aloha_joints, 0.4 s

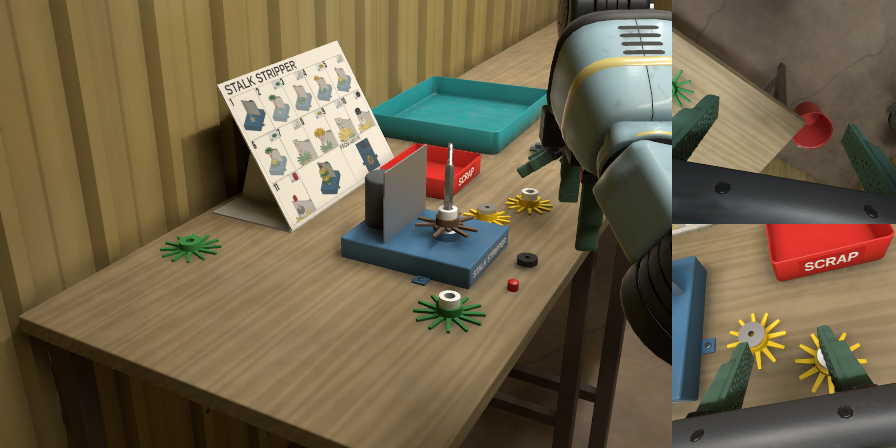R joints -21 58 64 133 51 -68 -143, 399 -570 106, 70 -30 -65, -39 -92 1, 58. L joints 138 18 -67 97 -70 115 -93, 428 57 287, 0 0 -100, 0 100 0, 110. Torso joints 343. Base. Camera 581 824 629, 12 -90 -42, -99 -12 -2
[2.400, 0.313, -1.164, 1.690, -1.216, 2.009, -1.629, 1.00, -0.358, 1.011, 1.117, 2.317, 0.890, -1.186, -2.488, 0.53, 0.343, 0.000, 0.000, 0.000]

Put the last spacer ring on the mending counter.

[2.399, 0.314, -1.164, 1.690, -1.216, 2.008, -1.630, 1.00, -0.285, 1.274, 1.095, 2.434, 0.916, -1.358, -2.207, 0.52, 0.343, 0.000, 0.000, 0.000]
